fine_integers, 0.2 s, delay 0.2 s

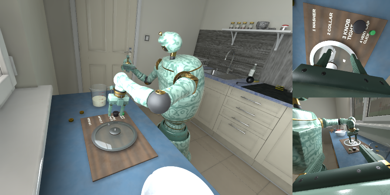R 401 -244 232, -6 99 -10, 99 7 14, 110. L 514 204 82, 15 3 -99, -94 -29 -16, 60. Base. Camera 514 903 526, -22 -88 -42, -98 19 12
40127,-24361,23194,-11523,-14177,-12224,11000,51404,20444,8248,-24335,17917,-1640,6044,0,0,0

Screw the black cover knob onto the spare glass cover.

40113,-24358,23200,-11517,-14178,-12230,11000,51301,16538,8048,-29366,9667,-1244,6044,1,2,2
